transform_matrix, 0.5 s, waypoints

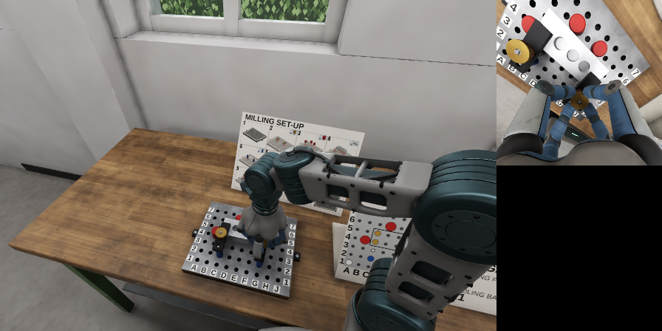R 336 225 969, 0 0 -100, -2 -100 0, 26, tips 0 -22 156, 23 0 156, 0 23 157, -23 0 156. Base. Head 14 43. Camera 20 183 1549, 71 18 -68, 25 -97 0
matrix: 1.000 -0.022 0.000 0.336 -0.022 -1.000 0.000 0.225 0.000 0.000 -1.000 0.969; gripper: 0.026; thumb: 0.000 -0.022 0.156; index: 0.023 0.000 0.156; middle: 0.000 0.023 0.157; ring: -0.023 0.000 0.156
base: 0.000 0.000 0.000
head: 0.249 0.751

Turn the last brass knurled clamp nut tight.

matrix: 0.986 -0.169 0.000 0.337 -0.169 -0.986 -0.001 0.225 0.000 0.001 -1.000 0.969; gripper: 0.046; thumb: 0.000 -0.032 0.157; index: 0.032 0.000 0.157; middle: 0.000 0.033 0.157; ring: -0.034 0.000 0.157
head: 0.247 0.752
